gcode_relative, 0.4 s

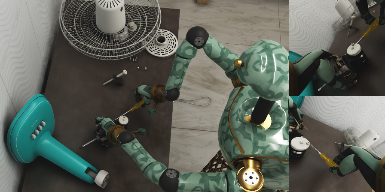R 423 -166 53, 15 8 -99, 71 -70 6, 10, tips 13 26 105, 17 49 105, 3 49 105. L 531 -36 49, 13 -11 -99, -68 72 -17, 71, tips 4 1 103, 19 -84 106, 3 -81 105. Camera 373 714 1615, 2 -50 -86, -100 -9 3

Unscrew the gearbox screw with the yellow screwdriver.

T1 G91 G1 X0.2 Y-2.6 Z-1.7 A17.4 B15.6 C2.4 S0.5
T1 M100 (thumb) -1.4 0.6 0.0
T1 M100 (middle) 1.1 -0.3 -0.4
T2 G91 G1 X0.1 Y-0.1 Z0.0 A0.0 B0.0 C0.0 S55.9
